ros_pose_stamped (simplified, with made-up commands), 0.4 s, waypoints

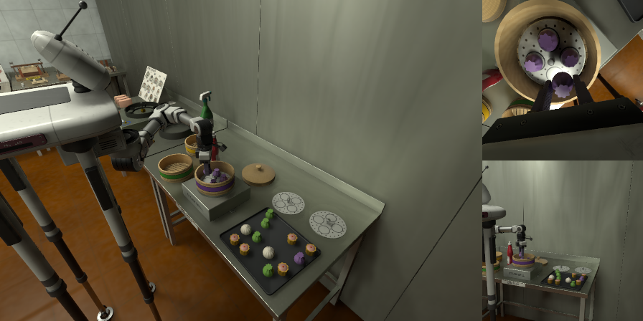R 547 -102 186, 0 0 -100, -55 -84 0, 40. Base. Camera 155 -977 872, 46 69 -56, 83 -56 -1
pose: {position: {x: 0.5467, y: -0.1016, z: 0.1855}, orientation: {x: 0.958, y: -0.285, z: 0.001, w: 0.002}}
gripper: {position: 0.0399}
base: {forward: 0.0000, left: 0.0000, turn_left: 0.000}

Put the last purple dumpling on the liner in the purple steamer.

pose: {position: {x: 0.5488, y: -0.0744, z: 0.1369}, orientation: {x: 0.958, y: -0.285, z: -0.001, w: 0.000}}
gripper: {position: 0.0397}
base: {forward: 0.0002, left: 0.0002, turn_left: 0.000}
